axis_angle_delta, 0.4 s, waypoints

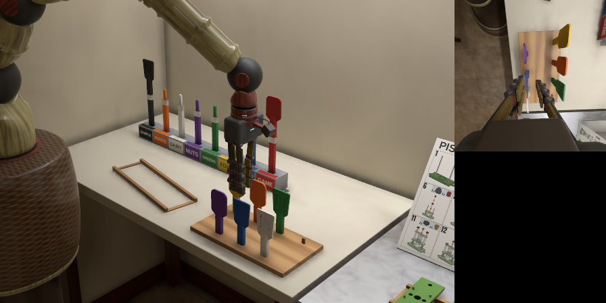R 359 -553 185, 0 1 -100, 100 -1 0, 26. Base. Camera -670 -1440 889, 67 61 -42, 67 -74 0

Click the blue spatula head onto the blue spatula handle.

position: -1.4 -0.7 -0.8; rotation: -0.79 0.62 0.04 0.5
base: 0.0 0.0 0.0
